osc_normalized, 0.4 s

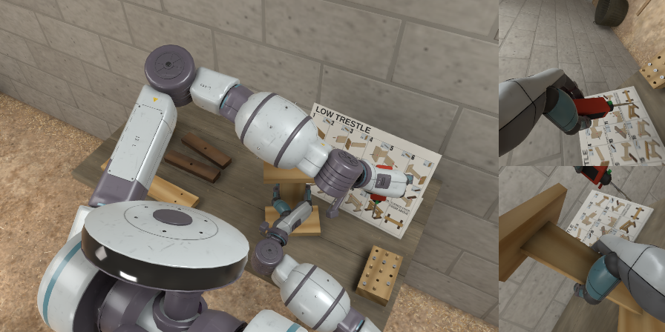R 664 55 152, 75 66 -1, 66 -75 -1, 25, tips 22 29 150, 30 81 151, 6 68 151. L 686 -206 312, 69 19 -70, -28 96 -1, 35, tips 23 -29 153, 30 -84 154, 5 -84 154. Base. Camera -73 -300 1222, 53 36 -77, 51 -86 -4

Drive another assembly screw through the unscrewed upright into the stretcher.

[0.000, 0.000, 0.000, 0.000, 0.000, 0.000, 0.83, 0.000, 0.000, 0.000, 0.000, 0.000, 0.000, 0.000, 0.000, 0.000, -0.408, -0.392, -0.150, 0.000, 0.004, 0.080, 0.67, 0.000, 0.000, 0.000, 0.000, 0.000, 0.000, 0.000, 0.000, 0.000, 0.000, 0.000, 0.000]
